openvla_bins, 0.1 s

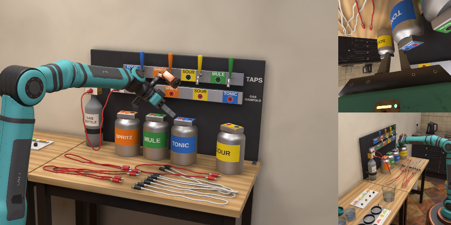R 10 5 1920, 71 63 30, -23 -20 95, 24. Camera 1493, 3 -97 -24

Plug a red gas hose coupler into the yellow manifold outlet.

142 138 121 129 141 131 56
